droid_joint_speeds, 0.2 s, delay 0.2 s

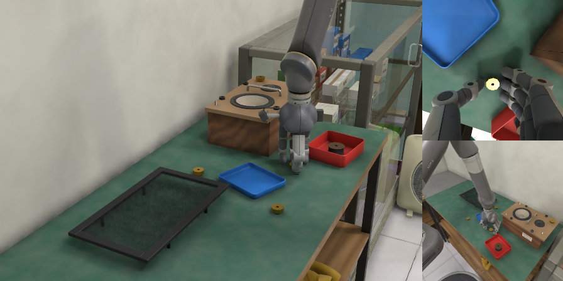R joints 12 45 -3 121 0 16 56, 481 -118 24, 0 -3 -100, 21 -98 3, 34, tips 0 -30 175, 30 27 178, 0 27 178, -30 27 178. Torso joints 843. Base. Camera 378 1218 683, 22 -88 -41, -97 -24 -1

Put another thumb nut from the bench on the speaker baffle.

[0.00, 0.00, 0.00, 0.00, 0.00, 0.00, 0.00, 0.87, 0.000, 0.036, -0.004, 0.000, -0.005, 0.000, 0.000, -0.005, 0.000, 0.000, -0.012, 0.000, -0.001, 0.000, 0.000, 0.00]
